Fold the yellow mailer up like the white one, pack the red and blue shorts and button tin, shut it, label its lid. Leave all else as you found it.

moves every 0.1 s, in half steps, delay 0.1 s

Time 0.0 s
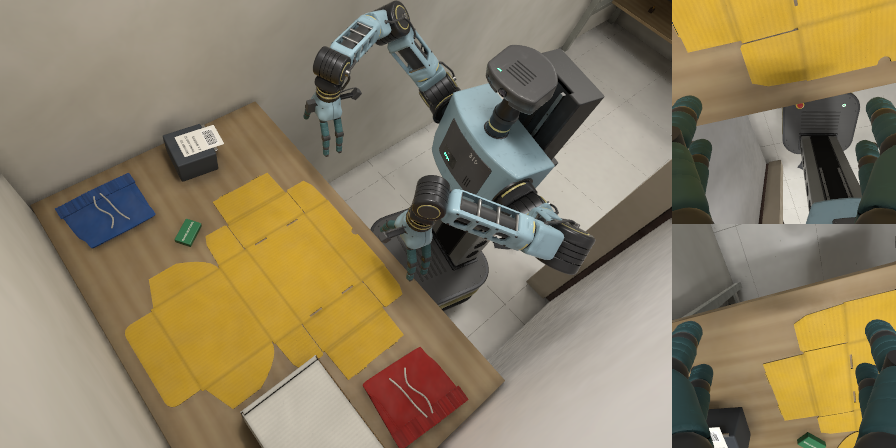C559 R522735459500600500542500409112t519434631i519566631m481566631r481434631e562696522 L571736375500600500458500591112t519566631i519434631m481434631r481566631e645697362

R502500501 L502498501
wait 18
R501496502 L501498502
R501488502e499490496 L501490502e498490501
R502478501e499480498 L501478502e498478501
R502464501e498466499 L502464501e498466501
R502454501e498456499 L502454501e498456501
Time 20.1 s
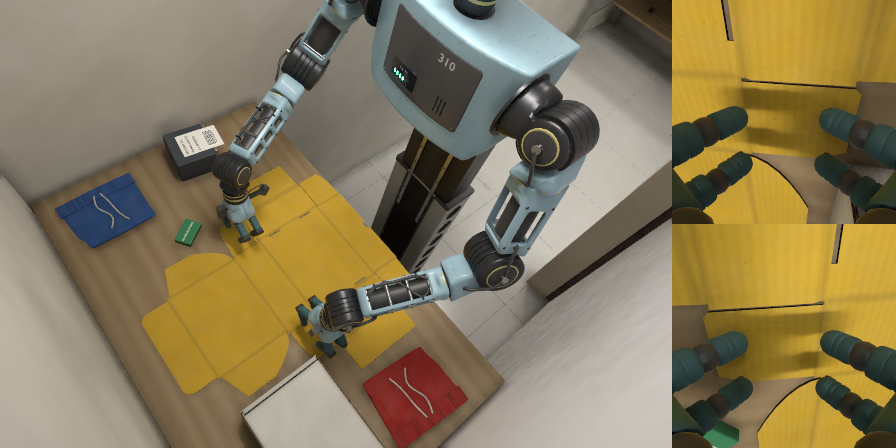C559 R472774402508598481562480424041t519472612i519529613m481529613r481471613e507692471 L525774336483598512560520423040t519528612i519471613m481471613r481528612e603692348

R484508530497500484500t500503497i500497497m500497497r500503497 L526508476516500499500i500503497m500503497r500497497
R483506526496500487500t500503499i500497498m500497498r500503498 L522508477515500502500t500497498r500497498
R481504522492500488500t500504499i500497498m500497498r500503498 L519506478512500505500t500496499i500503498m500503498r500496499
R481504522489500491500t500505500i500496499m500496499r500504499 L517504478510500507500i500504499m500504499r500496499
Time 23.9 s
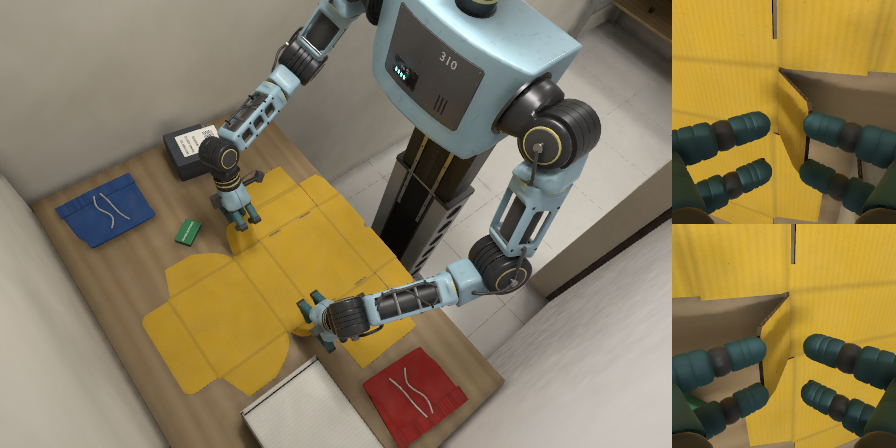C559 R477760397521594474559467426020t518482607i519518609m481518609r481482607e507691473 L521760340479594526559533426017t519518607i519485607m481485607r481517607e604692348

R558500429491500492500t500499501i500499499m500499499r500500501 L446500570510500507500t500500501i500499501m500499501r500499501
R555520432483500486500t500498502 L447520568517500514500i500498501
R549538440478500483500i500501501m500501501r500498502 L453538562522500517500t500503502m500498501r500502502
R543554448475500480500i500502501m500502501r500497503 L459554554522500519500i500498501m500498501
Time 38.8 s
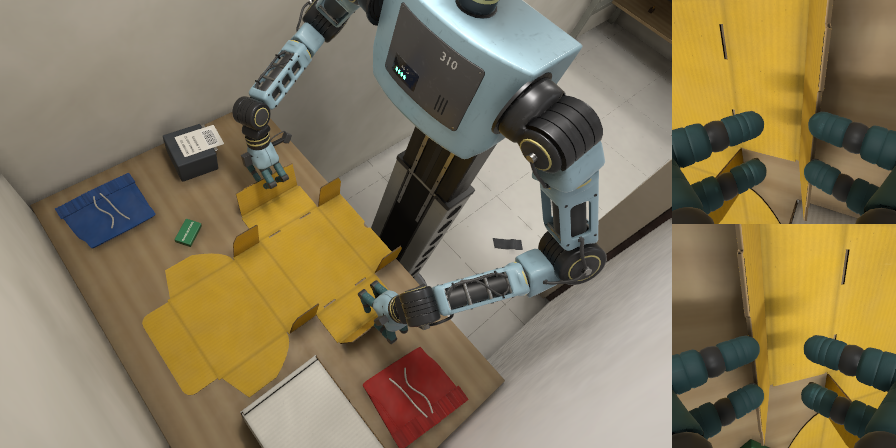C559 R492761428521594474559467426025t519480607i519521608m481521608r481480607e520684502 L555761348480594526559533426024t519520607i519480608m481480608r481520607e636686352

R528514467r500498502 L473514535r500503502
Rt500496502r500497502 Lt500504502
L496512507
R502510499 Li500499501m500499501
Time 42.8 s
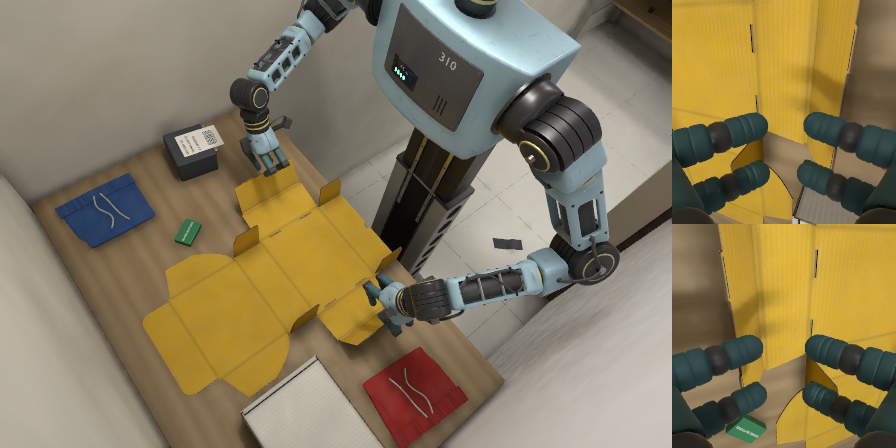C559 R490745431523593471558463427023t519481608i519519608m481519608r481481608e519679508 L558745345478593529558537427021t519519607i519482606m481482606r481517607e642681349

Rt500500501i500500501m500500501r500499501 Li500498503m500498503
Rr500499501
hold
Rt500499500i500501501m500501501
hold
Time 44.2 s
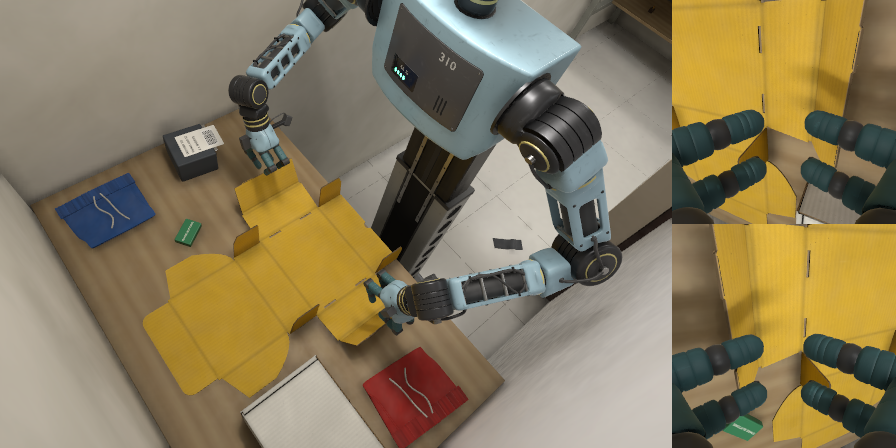C559 R489747432525592470557461428023t519480609i519519609m481519609r481480609e519678509 L559747343476592531557539428023t519520609i519480609m481480609r481519609e643680349

R467558545490500495500 L541566448509500508500
R482562524490502495500 L523568472509500508500
R502564499490502495500 L502568499507500508500
R519570478492500494500 L484570523506500507500e467534524
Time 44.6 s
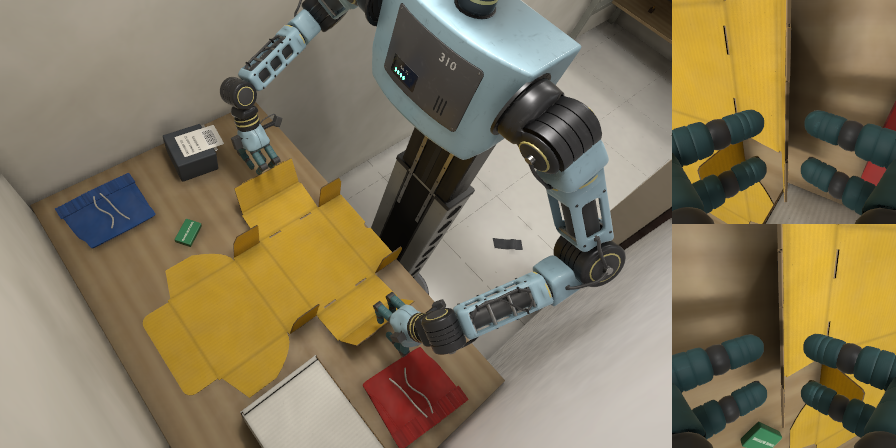C559 R485757437528589464555454430023t519480609i519519609m481519609r481480609e519680507 L564759337472589537555546430023t519520609i519480609m481480609r481519609e642681348

R525572470 L475572535
R528570467498500499500 L471568538502498501500
R530560466 L472558539
R530528466498500499500 L473522537501500502500
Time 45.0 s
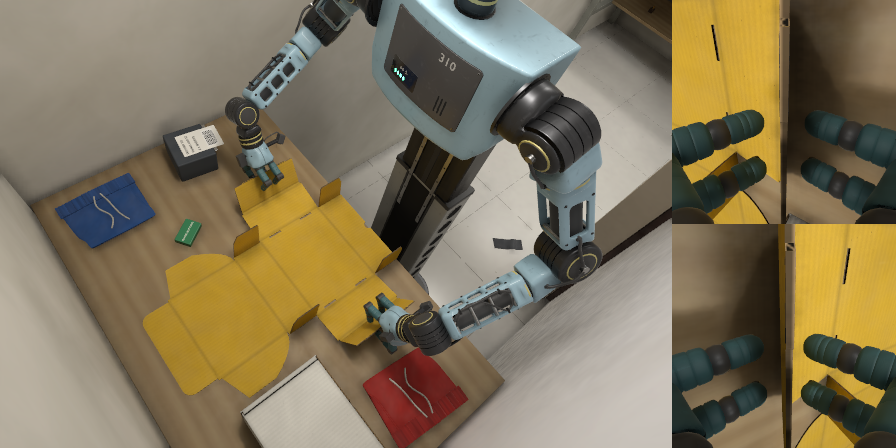C559 R489769431530587462554451431023t519480609i519519609m481519609r481480609e520685500 L559770343470587539554549432023t519520609i519480609m481480609r481519609e636687353

R530492466498500499500 L471484538503500503500
R530460466494500495500e515500502 L473454537506500505500
R532446466492500494500 L472442539508500506500
R533442463490500493500 L472440539509500508500
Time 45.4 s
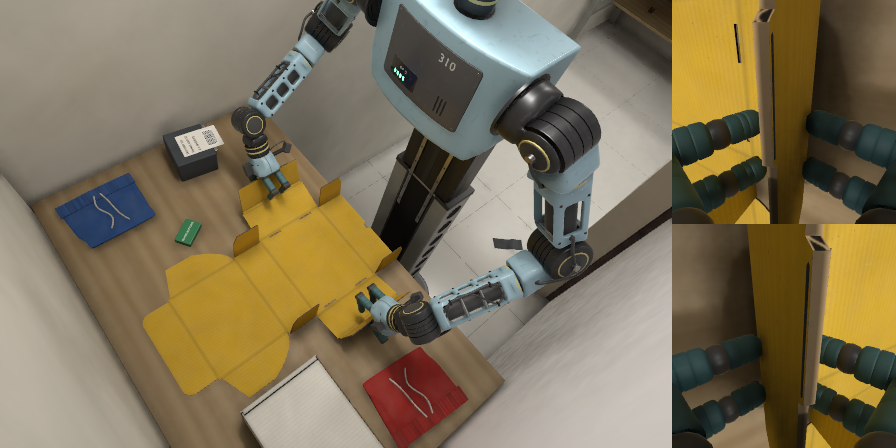C559 R495764425532585459553448433023t519480609i519519609m481519609r481480609e522686500 L553764350468585541553552433024t519520609i519480609m481480609r481520609e636687354

R534444459490500493500 L468444541509500508500
R534450459492500494500 L469450543508500506500
R534458459494500495500r500501500 L469458543507500504500t500499500r500499500
R530468462497500497500 L470466540
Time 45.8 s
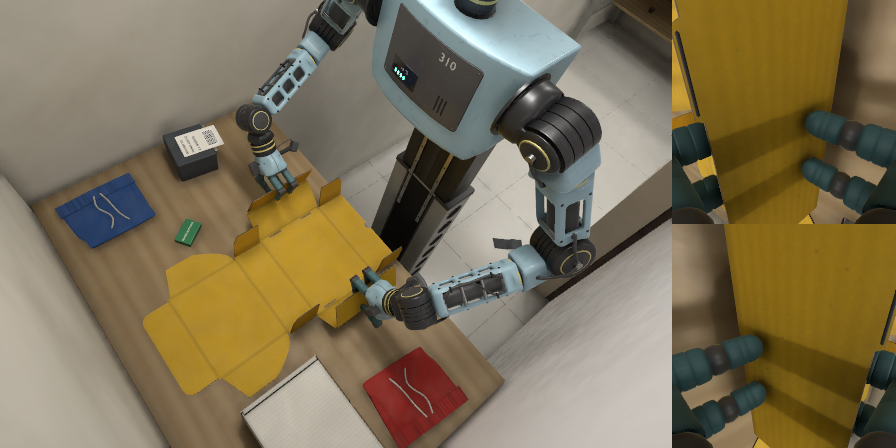C559 R500757418535583456551444435024t519480609i519519609m481519609r481480609e524686500 L549757356466583544551556435024t519520609i519480609m481480609r481520609e636687356

R528476467 L475476535503500503500
R519486478 L482486524
R509492489
Li500500499r500499500
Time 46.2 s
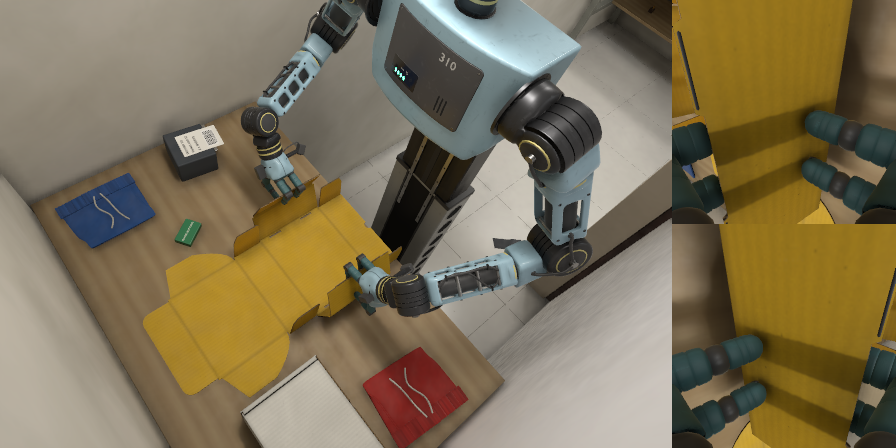C559 R503754414535582456551443435024t519480609i519519609m481519609r481480609e524686499 L545753361465582545551557436024t519520609i519480610m481480609r481520609e635688357

Lt500499500m500500499
Rt500501501r500502500
hold
R495504512501500502500i500501500m500501500 L508504491498500499500i500501500
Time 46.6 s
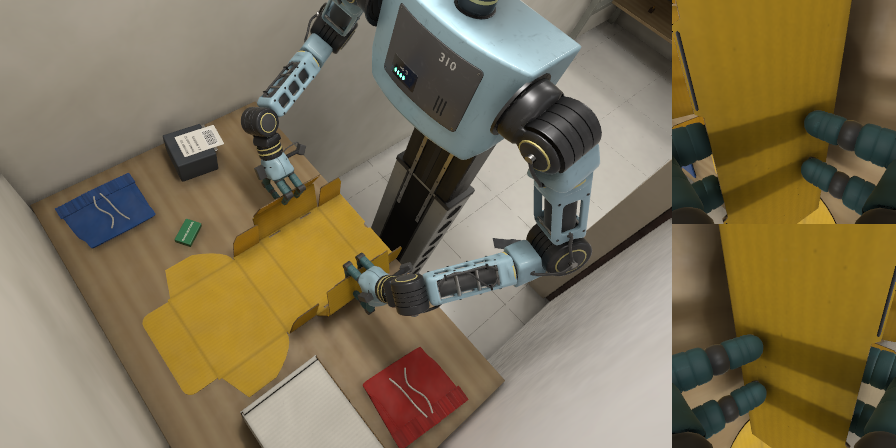C559 R503754414535582455551443435023t519480609i519519609m481519609r481480609e524686499 L545753361465582545551557436024t519520609i519480609m481480609r481520609e635688357

R481512528506500505500t500501500 L522512477494500495500m500501500e506496498
R467520545511500509500 L534520461486500489500
R458524554519500513500 L542524450481500487500
R455518559522500517500i500499500e490488515 L546518443478500483500
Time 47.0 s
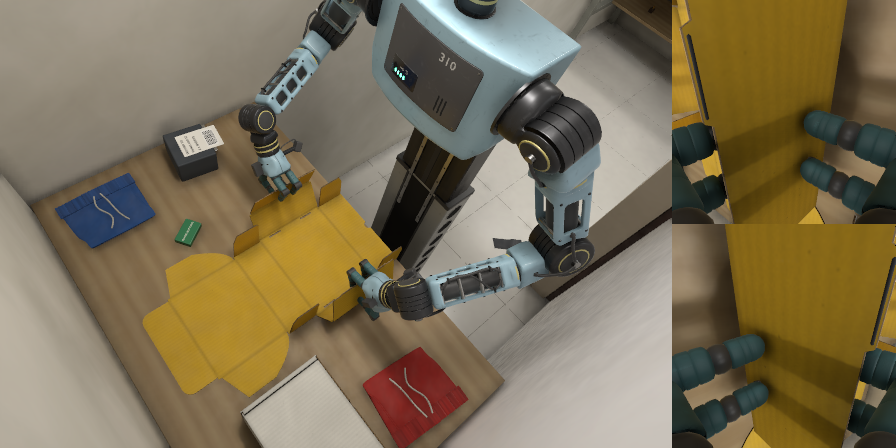C559 R498756420532586460553449433023t519481610i519520609m481520609r481481609e523685501 L550756355469586540553551433022t519519609i519481609m481481609r481519609e637687356

R450510565522500519500t500499500m500499500r500499500 L550510437478500481500
R455486559520500517500 L548486442480500483500
R465454546514500513500 L537456456484500488500
R485428521508500506500 L517428480492500494500t500501500m500499500
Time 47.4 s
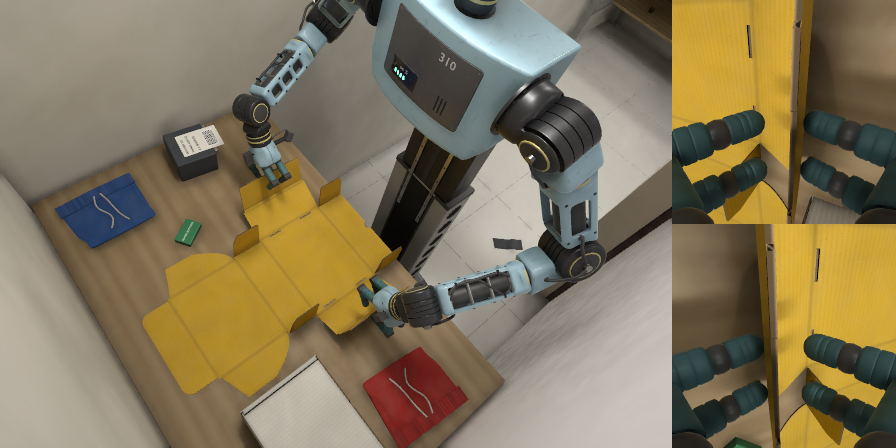C559 R490755430523593470557462427023t519480610i519519609m481520609r481481609e521681505 L557755345477593530558538427022t519519609i519481609m481481609r481519609e640683351

R507414496502500501500 L496414507498500501500e516486491
R516426483499500498500 L487426520502500501500e505496496
R514454485 L489454518
R508480491
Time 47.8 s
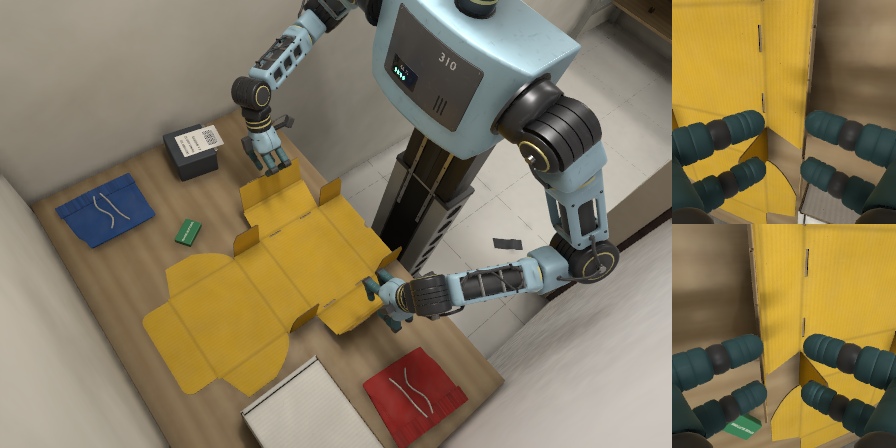C559 R491743429523593471557463427023t519480610i519519609m481519609r481480609e519679508 L557743347477593529558537427023t519520609i519481609m481480609r481519609e642681350

L499494502
hold
hold
R522506477497500497500 L482506524503502503500
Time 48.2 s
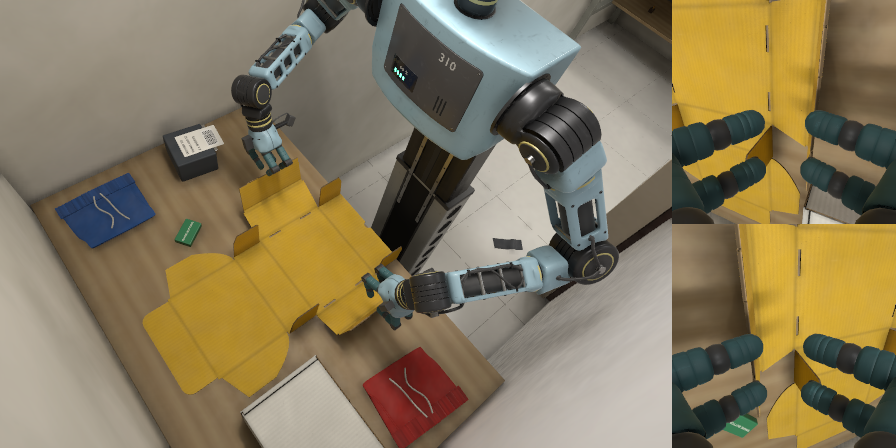C559 R492742428523593471557463427023t519480610i519519609m481519609r481480609e519679508 L556742347477593529558537427023t519520609i519481609m481480609r481519609e642681350

R543512454494500495500 L461512545506502505500
R574514445492500494500e533526476 L443514540507502508500
R592512450492500494500 L436510517505500509500
R608510458492500494500 L434508494503500512500
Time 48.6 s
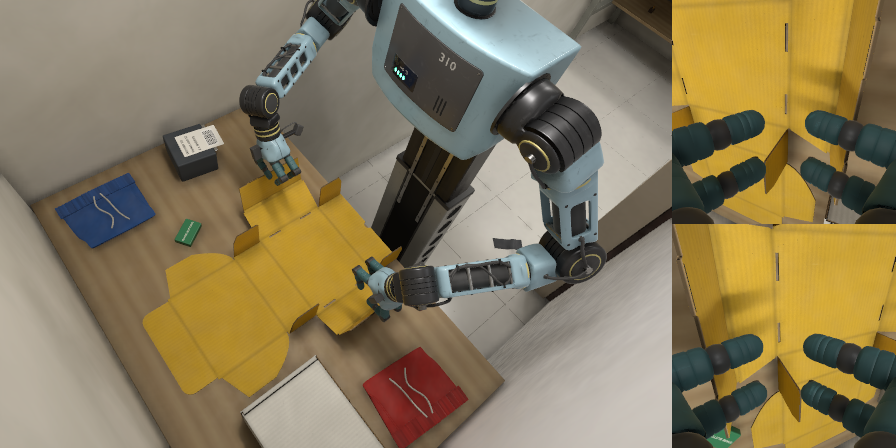C559 R502744421526591468556459428023t519480610i519519609m481519609r481480609e523683505 L548744352474591532556541428023t519520609i519481609m481480609r481519609e637686351

R613508460493500496500 L433508486501500512500
R614508462493500496500 L435508484501500512500
R612508463492500494500e560506491 L433506486501500512500
R612508463492500494500 L433506486501500512500
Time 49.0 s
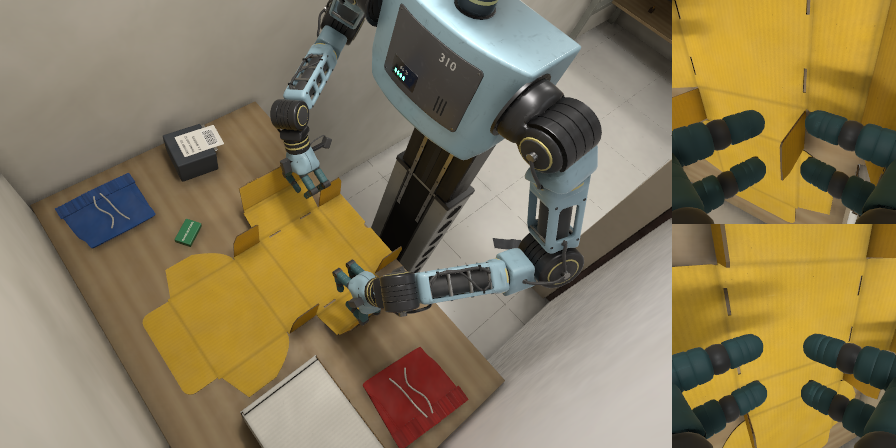C559 R521746414528589464555454430023t519480610i519519609m481519609r481480609e532684504 L537746350469589534553546428023t519520609i519481609m481480609r481519609e628689350

R612508463492500494500 L433506486501500512500e444516502
R612508463492500494500 L433508486501502510500
R612510463494500493500 L433508486501500510500
R612508461494500493500 L433508486501500512500
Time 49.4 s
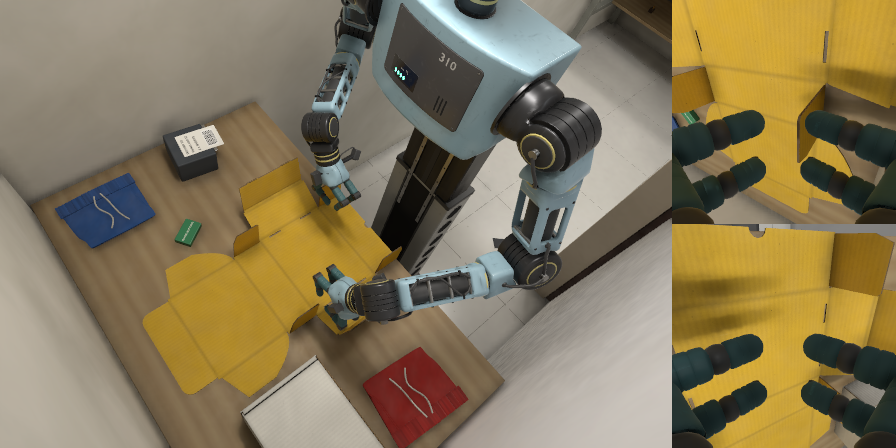C559 R540748407531586460553450432023t519480610i519519609m481519609r481480609e542685501 L525747347463586535549550429023t519520609i519481609m481480609r481519609e618692350

R612508463494500495500 L433508486501500512500
R612508463493500496500e560498478 L435508486501500512500
R610510463493500496500e562496476 L433506486501500510500
R612508463492500494500e559494474 L435506486501500510500
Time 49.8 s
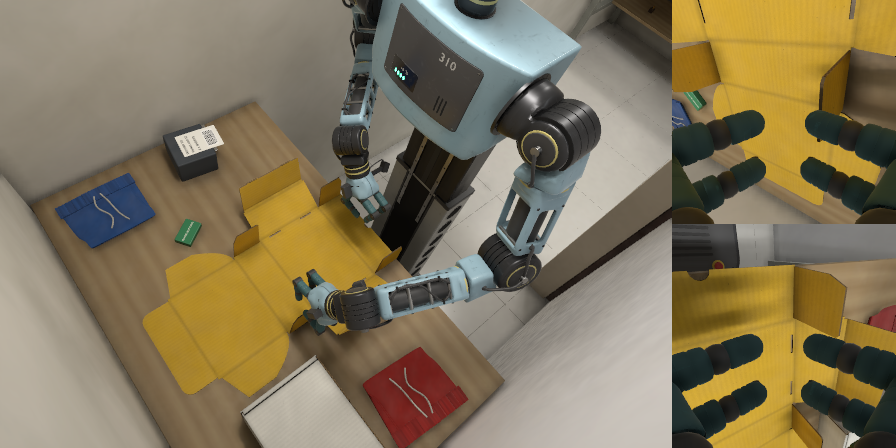C559 R559749400533584457552446434023t519480610i519519609m481519609r481480609e552685497 L513749345458583537545554429023t519520609i519481609m481480609r481519609e608693349

R612508463492500494500e554492472 L433506484501500510500
R612508463492500494500e552492470 L433508486501500512500
R610508463492500494500e549492467 L433508486501500512500
R611508465494500493500e548490465 L433508486501500512500
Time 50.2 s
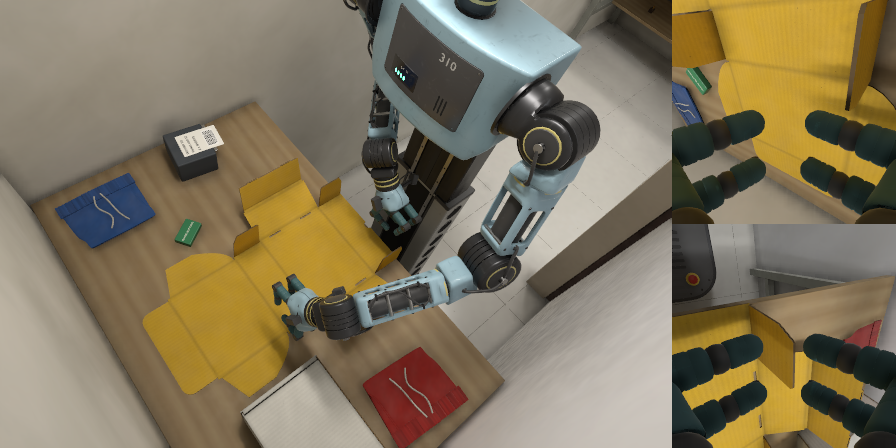C559 R580751393536581454550441436023t519480610i519519609m481519609r481480609e561683492 L500750342452579538541558430023t519520609i519481609m481480609r481519609e598692348

R605510467494500495500e532498466 L438510487501500510500
R574528476e504512470 L456522492
R538546487498500499500 L479536498
R508562498 L496548501
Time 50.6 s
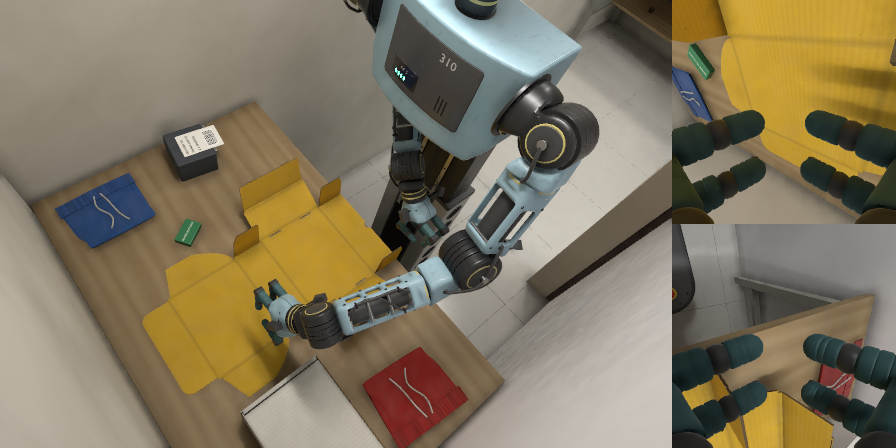C559 R592755388537579452549439438023t519480610i519519609m481519609r481480609e564684486 L493753340449577539539560430023t519520609i519481609m481480609r481519609e588690348

R496568501 L503552503
R494568502 L503552503
R494564500 L506548505
R488538493 L514528513500500500500
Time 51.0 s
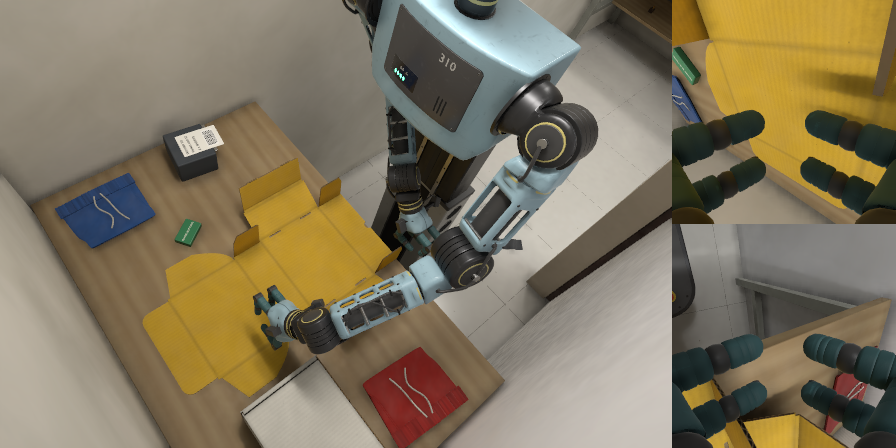C559 R591767388538579452549439438023t519480610i519519609m481519609r481480609e560688482 L493762341449577539539560430023t519520609i519481609m481480609r481519609e585689349

R479510485 L525504520501500498500
R473482481 L533482526
R473468479 L536468529505500494500
R468458476 L541462534507500494500
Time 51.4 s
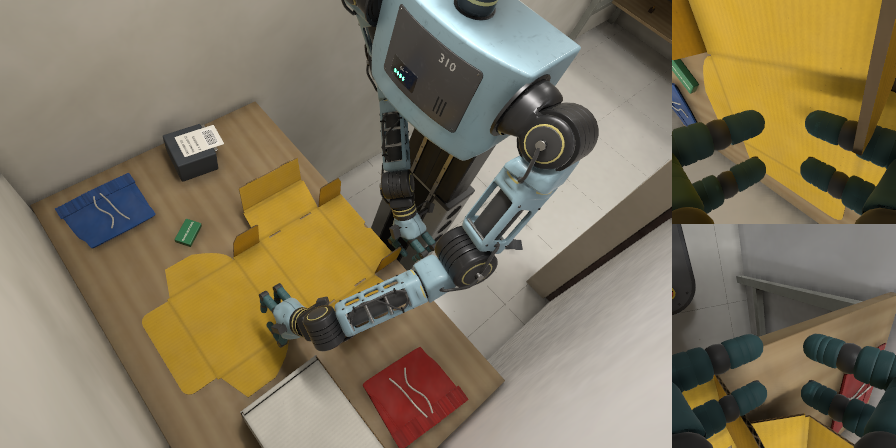C559 R587766385538579452548439438023t519480610i519519609m481519609r481480609e558689480 L498761344450578539539560431023t519520609i519481609m481480609r481519609e591692350

R460454470 L547460540508500491500
R452456464 L555466546507500490500t500499500
R446462459 L560472549507500490500
R443472456e479514471 L563484550510500491500
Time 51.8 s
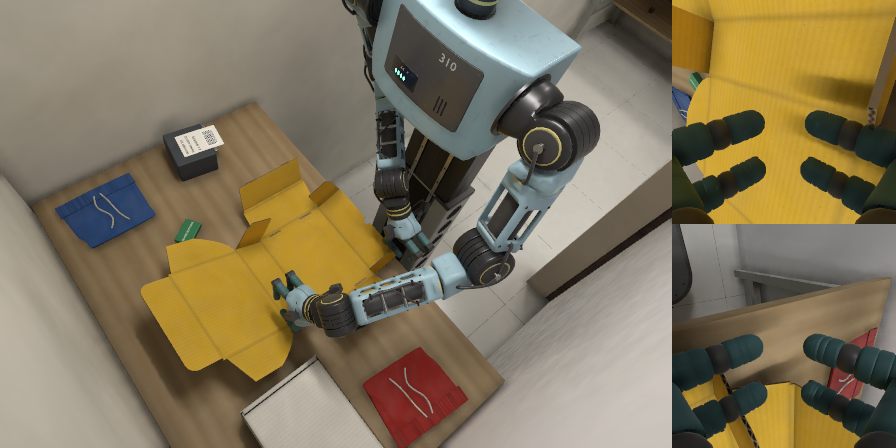C559 R580759380538579452548439437023t519480610i519519609m481519609r481481609e556691479 L506755350455579542542560433022t519519609i519481609m481480609r481519609e601694352

R441480455e477514463 L565492552510500491500
R440492453e473516458 L565506552510498491500
R438500453r500498501e468516455 L563516552510498491500t500501500
R438512453e465516452 L561528551510498491500
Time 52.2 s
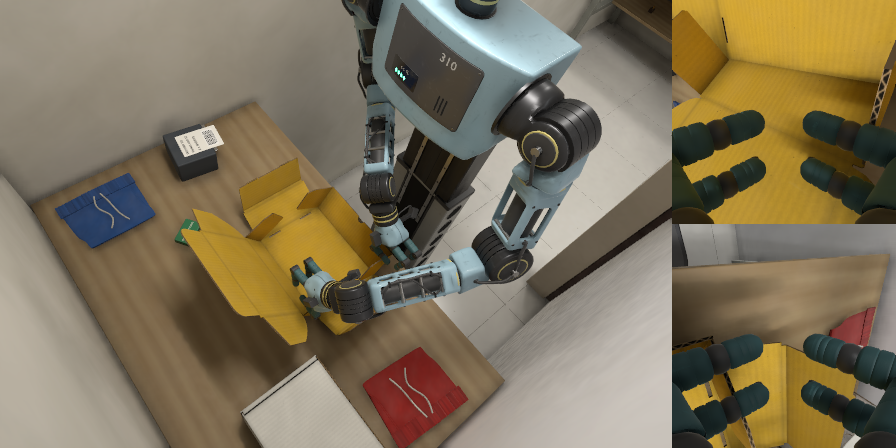C559 R570757371538579452548439437023t519480610i519519609m481519609r481482608e552693472 L518755360459579546546561436022t519519609i519481609m481480609r481519609e611694355

R444518458r500497502 L555532546510500491500
R460516470r500496503 L541526532t500502501
hold
L509508508r500501501
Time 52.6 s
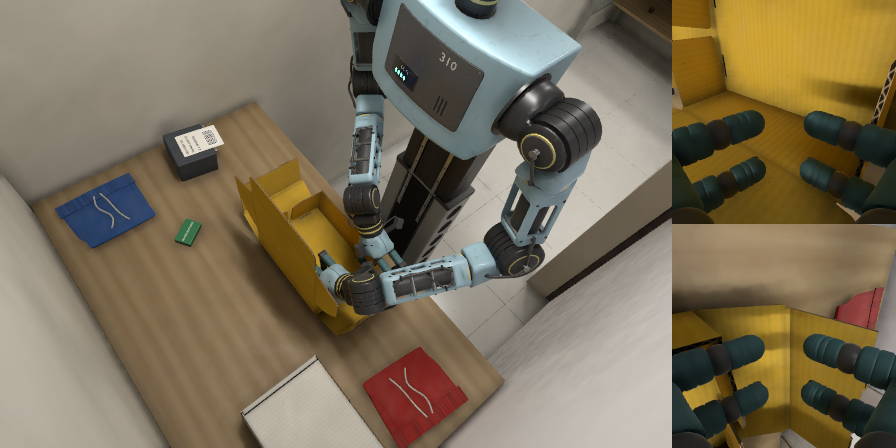C559 R563759367538579452549439437022t519481608i519519609m481519609r481481609e548695466 L524758365462579548548561437023t519520609i519481609m481480609r481518608e616694357

Rr500497502 L503506503
Lt500499500r500503502
Rr500498501
R515496514t500498501
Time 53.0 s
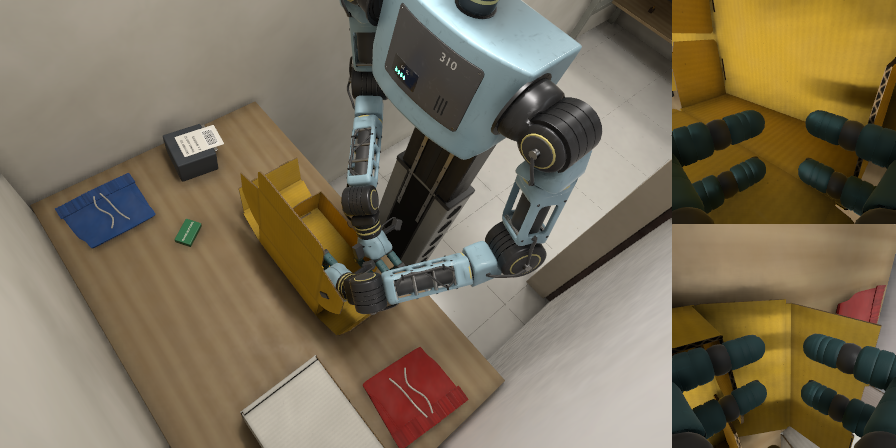C559 R563759366538579452549439437022t519481608i519519609m481519609r481480610e548695466 L524759365462579548548561437023t519520609i519481609m481480609r481518608e616694357

R540478538498498499500 Lr500504502
R553456553t500498501 Lr500504503
R544432552t500500501 Lr500505503
R519426544t500501500
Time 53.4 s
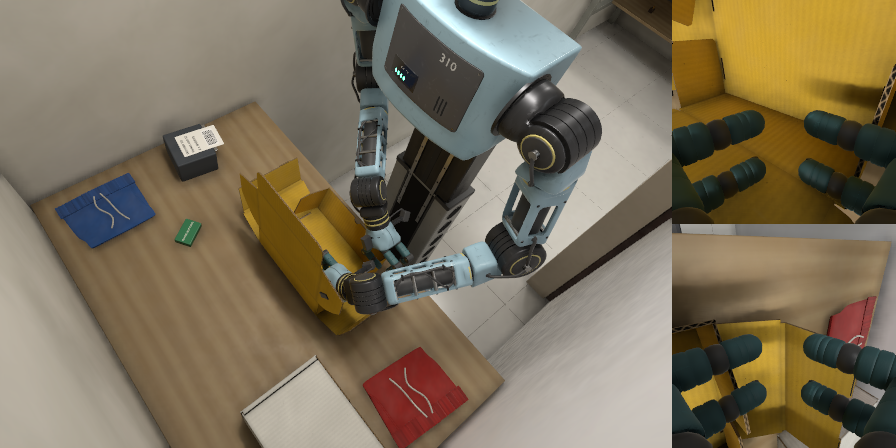C559 R570753373538579452549439438024t519479610i519519609m481519609r481479610e552693474 L524759365462579548548561437022t519519609i519481609m481480609r481518608e616694357

R494436543r500499500e513486550 Lr500505503
R480450545r500501499 Lr500505503
R471458550
R460466556499500502500r500502499
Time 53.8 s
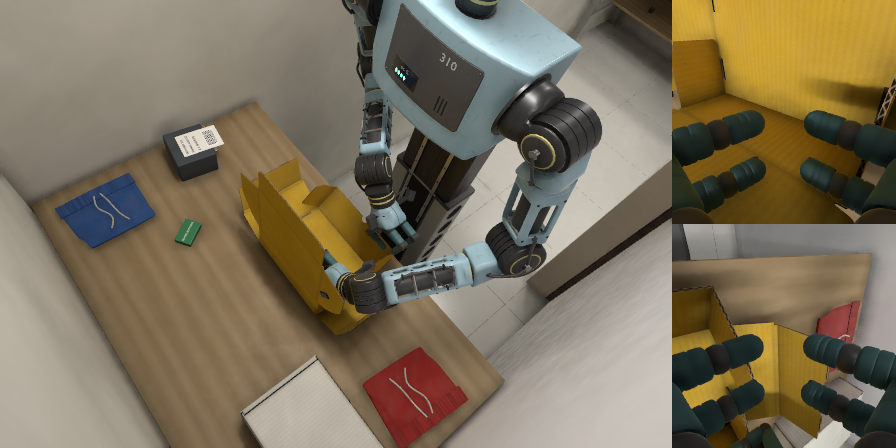C559 R568743380538579452549438438023t519480609i519519609m481519609r481479610e553691483 L524759365462579548548561437022t519519609i519481609m481480609r481519608e616694357

R439478562495500506500 Lr500505503
R421492565493500510500
R411498568489500514500
R410500568489500514500e448470578 Lr500505503
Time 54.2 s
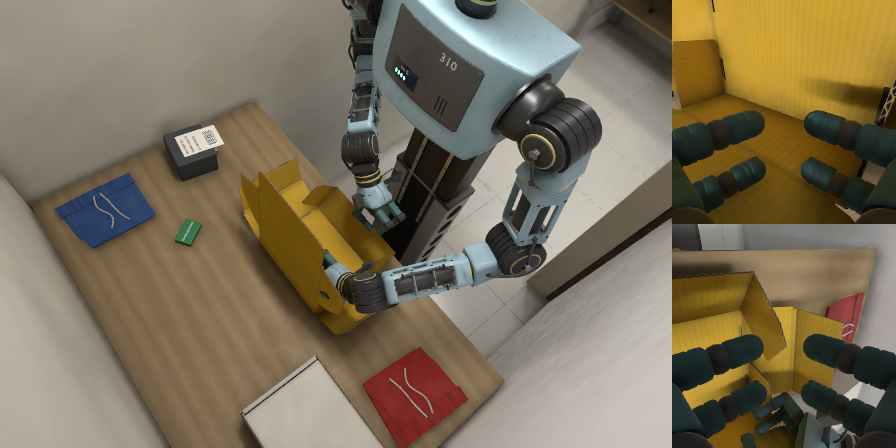C559 R556740391534579449552439440023t519480609i519519609m481519609r481480609e546688495 L524758365462579548548561437022t519519609i519481609m481480609r481520609e616694357

R410500568489500514500e447462576
R409500566489500514500e444458573 Lr500505504
R409500566489500514500e439452570
R421510565491500513500
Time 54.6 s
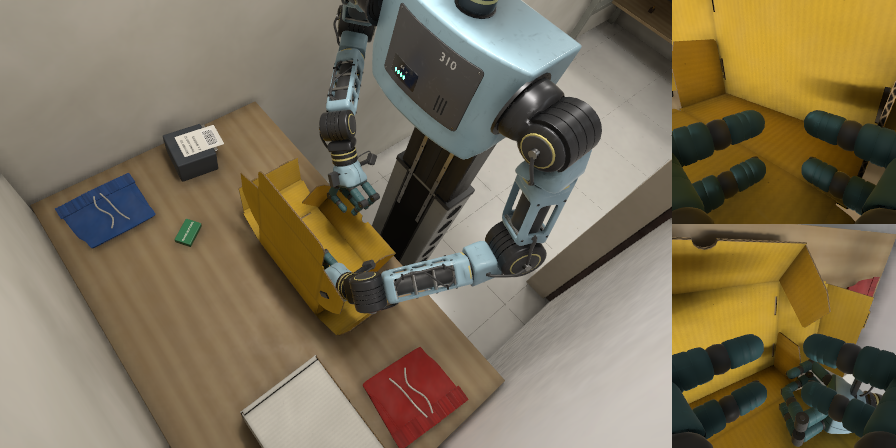C559 R540740403528578444557439444023t519480609i519519609m481519609r481480609e536681507 L524758365462579548548561437022t519519609i519481609m481480609r481520609e616694357

R445526560 Lr500504503
R468542555
R480550554
R477550536 Lr500503503
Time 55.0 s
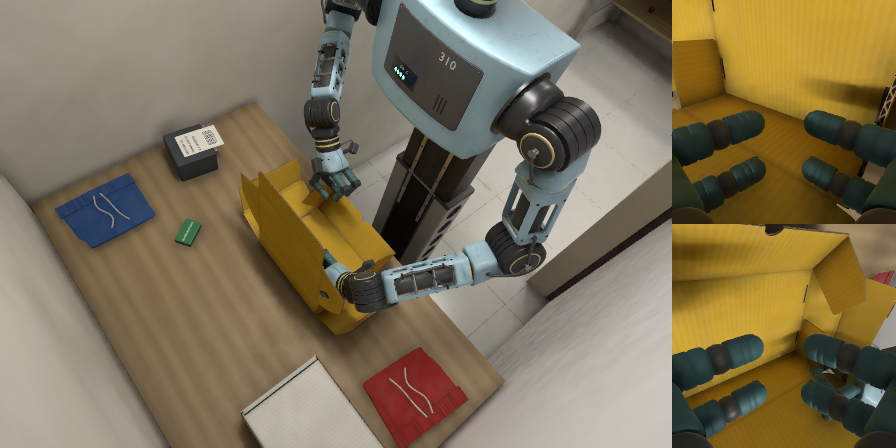C559 R533745413526577442559440446023t519480609i519519609m481519609r481480609e529674515 L524758365462580547549561437022t519519609i519481609m481480609r481520610e616694357

R467544508
R456536478501500498500
R446526459508500491500e471542452 Lr500503502
R442524452513500486500e468548441
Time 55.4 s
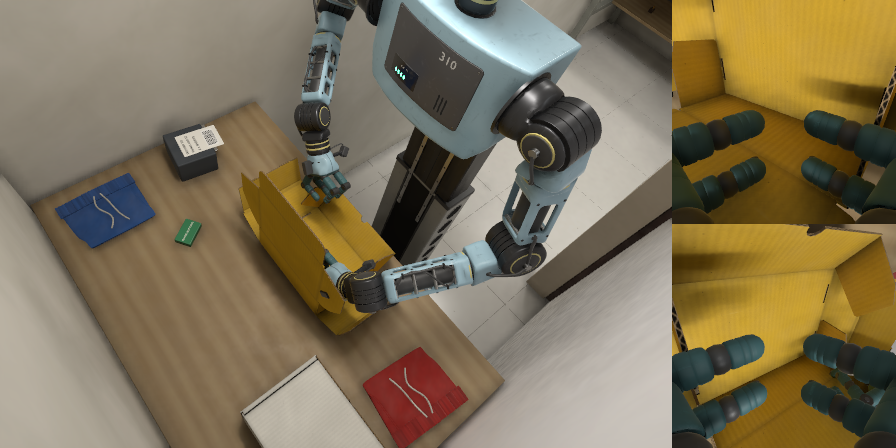C559 R525752411527578444557440444022t519482608i519519609m481519609r481480609e524677511 L524758365462579548549561437022t519519609i519481609m481480609r481520610e616694357

R442530450513500481500e465550431
R442538452513500481500t500498501
R445544456513500481500
R458542464512500484500 Lr500504502
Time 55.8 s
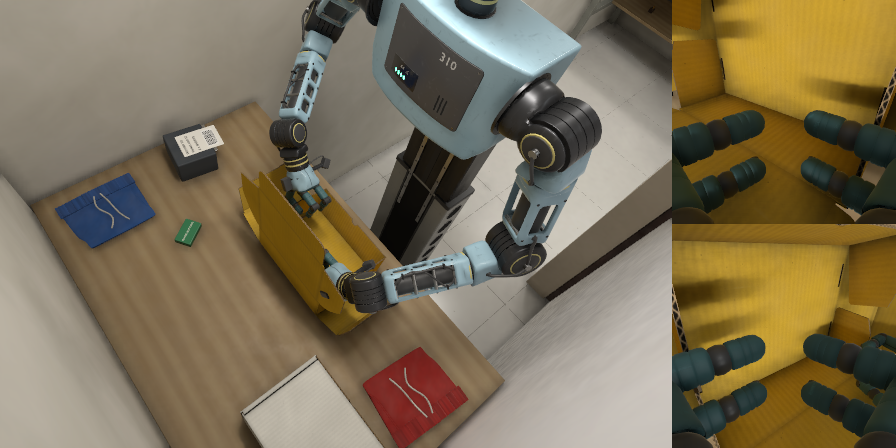C559 R516758404535579450552439440022t519481609i519519609m481519609r481480609e518685499 L524758365462579547549561437022t519519609i519481609m481480609r481519609e616694358

R477530478t500498501
R491516490
Lr500504502
Rr500498501
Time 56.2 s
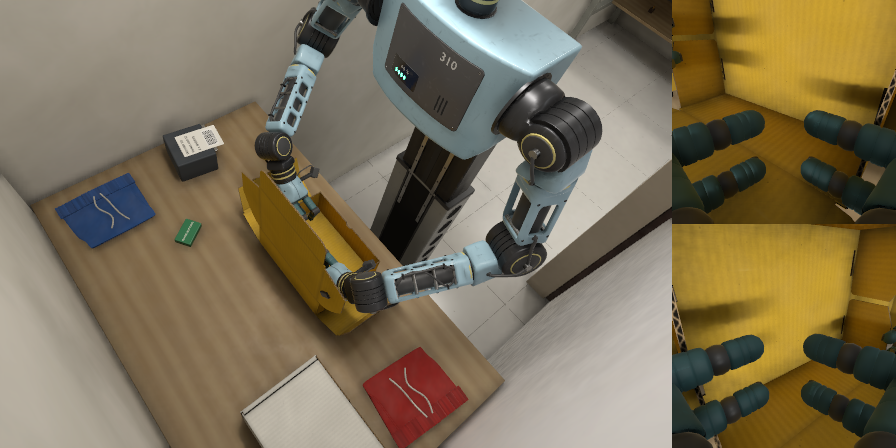C559 R513761402537580453549440437023t519481608i519519609m481519609r481482608e515687494 L525758365462579548548561437022t519519609i519481609m481480609r481520609e616694358

R499508498r500498502
Rr500497502
Rt500498502
L504502501502500499500t500503500i500497500m500498500r500506502
Rr500496503 L530484502499500496500r500507502e531496507
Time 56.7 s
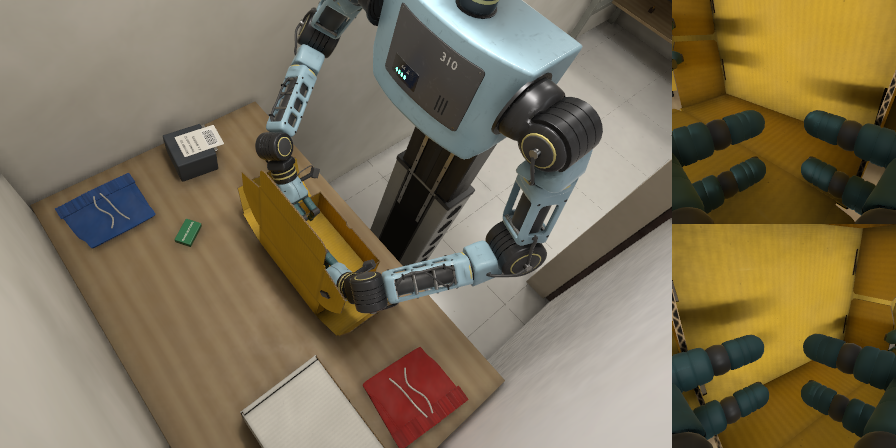C559 R513761402537580453549440437023t519481609i519519609m481519609r481482608e515687494 L525758365462579548548561437023t519520609i519481609m481480609r481520609e616694357

L561462503493500492500t500504500i500495500m500496500r500509501
L584442502489500491500t500503500r500505500
Rt500498501r500496503 L593438498486500489500r500500499
Rr500496503 L591454469486500487500r500498499
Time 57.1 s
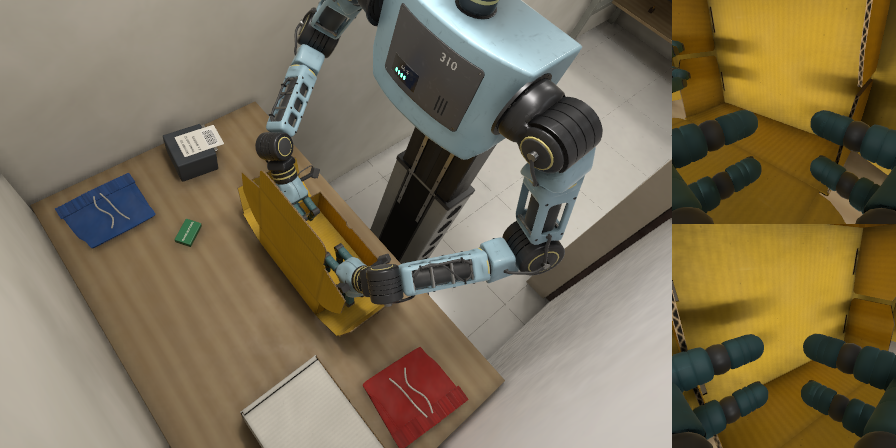C559 R513761402536580453549441436023t519480609i519519609m481519609r481481608e515687494 L537751365466584543551555434032t519524609i519476609m481476609r481526610e629691358

L585472433485500486500
Rt500498501r500496503 L583486405483500484500e551462462
L580492395483500484500e545462462
L569500407486500487500e537466470
